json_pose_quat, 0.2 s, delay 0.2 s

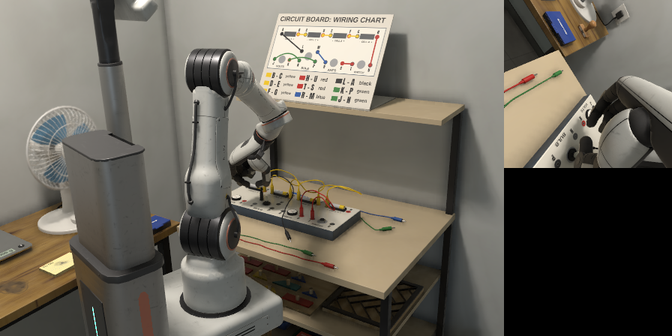R 452 344 865, 34 7 -94, -41 91 -8, 8, tips 24 46 155, 25 88 157, 9 62 105, -14 57 94, -30 55 84. Camera -537 -967 1519, 56 75 -34, 79 -61 -5
{"arm": {"position": [0.452, 0.344, 0.865], "rotation": [0.178, -0.216, 0.960, -0.002], "gripper": 0.008, "thumb": [0.024, 0.046, 0.155], "index": [0.025, 0.088, 0.157], "middle": [0.009, 0.062, 0.105], "ring": [-0.014, 0.057, 0.094], "little": [-0.030, 0.055, 0.084]}}

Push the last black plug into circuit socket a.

{"arm": {"position": [0.444, 0.283, 0.855], "rotation": [0.075, -0.385, 0.919, -0.036], "middle": [0.009, 0.061, 0.105], "ring": [-0.014, 0.058, 0.094]}}
